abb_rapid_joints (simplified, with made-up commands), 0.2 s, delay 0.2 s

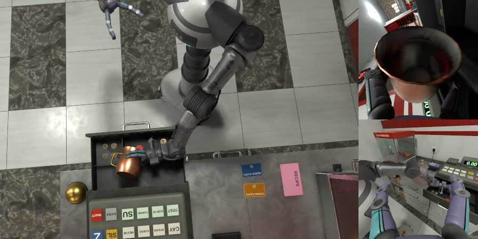R joints 142 75 70 126 -14 -39 41, 252 -90 411, 16 97 -18, 99 -15 5, 83, tips 0 -50 96, 8 49 97, -8 49 97. L joints 90 0 -10 53 -40 63 3, 552 123 107, 82 -57 -6, 22 42 -88, 68, tips 0 39 97, 8 -40 97, -8 -41 97. Torso joints 404. Camera 443 260 1039, -13 -11 -99, -65 76 0
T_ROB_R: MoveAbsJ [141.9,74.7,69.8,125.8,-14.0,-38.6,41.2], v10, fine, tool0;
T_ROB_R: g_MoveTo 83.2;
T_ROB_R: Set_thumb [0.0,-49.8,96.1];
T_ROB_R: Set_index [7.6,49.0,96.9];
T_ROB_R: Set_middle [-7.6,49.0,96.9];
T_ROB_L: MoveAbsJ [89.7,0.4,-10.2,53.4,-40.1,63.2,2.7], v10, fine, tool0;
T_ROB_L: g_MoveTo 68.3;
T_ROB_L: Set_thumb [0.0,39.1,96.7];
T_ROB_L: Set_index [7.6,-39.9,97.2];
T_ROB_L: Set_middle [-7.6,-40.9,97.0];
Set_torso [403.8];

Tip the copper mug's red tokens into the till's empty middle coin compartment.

T_ROB_L: MoveAbsJ [89.3,0.4,-11.8,53.7,-40.4,71.5,-7.0], v50, fine, tool0;
T_ROB_L: g_MoveTo 53.2;
T_ROB_L: Set_thumb [0.0,1.6,89.8];
T_ROB_L: Set_index [7.6,-7.6,94.2];
T_ROB_L: Set_middle [-7.6,-7.3,94.0];
